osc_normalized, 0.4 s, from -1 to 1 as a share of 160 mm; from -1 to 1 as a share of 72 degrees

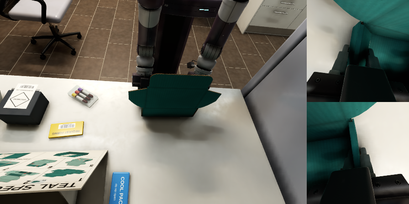R 485 -175 28, 59 -1 -81, 6 -100 6, 14. L 473 37 46, 43 -15 -89, 6 -98 19, 40. Base. Camera 872 -184 607, -56 8 -83, 0 99 10

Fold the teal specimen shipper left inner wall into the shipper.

[-0.001, -0.002, 0.000, 0.000, 0.000, 0.000, 0.84, 0.035, 0.030, -0.070, 0.195, -0.152, 0.016, 0.57, 0.000, 0.000, 0.000]
